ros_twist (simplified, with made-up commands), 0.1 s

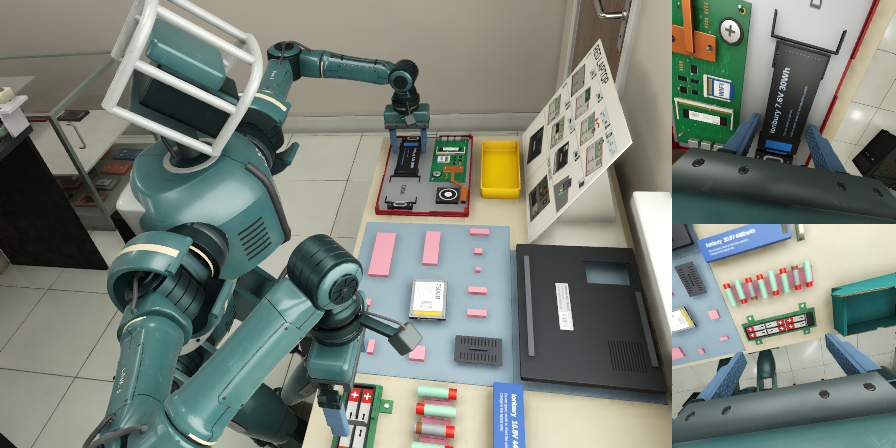R 351 -325 254, -1 0 -100, 0 -100 0, 110. L 315 522 30, 0 0 -100, -100 -1 0, 64. Base. Camera 507 -690 866, -26 71 -66, 97 21 -15

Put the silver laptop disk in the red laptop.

right_twist: {linear: {x: 0.000, y: 0.000, z: 0.000}, angular: {x: 0.00, y: 0.00, z: 0.00}}
right_gripper: {position: 0.110}
left_twist: {linear: {x: 0.005, y: -0.040, z: 0.110}, angular: {x: 0.00, y: 0.00, z: 0.00}}
left_gripper: {position: 0.088}
cmd_vel: {linear: {x: 0.000, y: 0.000}, angular: {z: 0.00}}
